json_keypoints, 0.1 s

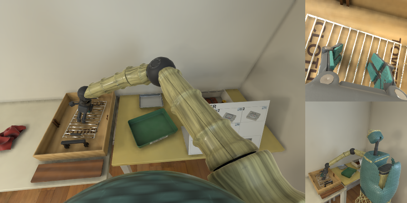R 711 429 29, 4 40 -92, 100 -10 0, 80. Base. Head -4 47. Camera 130 -5 763, 68 -5 -73, -7 -100 0
{"arm": {"points": [706.7, 380.9, 139.3, 661.3, 433.4, 29.3, 761.1, 423.7, 29.2]}, "base": [0.0, 0.0, 0.000], "head": [-0.068, 0.821]}

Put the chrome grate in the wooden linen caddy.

{"arm": {"points": [706.4, 379.8, 152.0, 660.6, 432.5, 42.3, 760.1, 422.8, 41.6]}, "head": [-0.068, 0.823]}
